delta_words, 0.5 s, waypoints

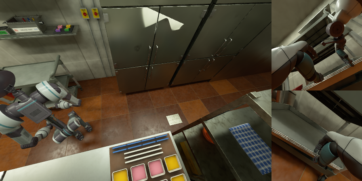R -1385 1678 827, -6 98 18, -33 -19 92, 18, tips 21 39 153, 30 78 155, 6 77 155. L -1465 1605 596, -30 36 88, 11 93 -34, 78, tips 21 -8 153, 30 -107 155, 6 -107 155. Base. Camera 1941, 2 82 57, 100 -3 0

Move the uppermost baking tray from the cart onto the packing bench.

R up 1 tipaway 0 close 11t500504501i500491499m500493500 L right 0 close 1t500500500i500501500m500500500 B500500500
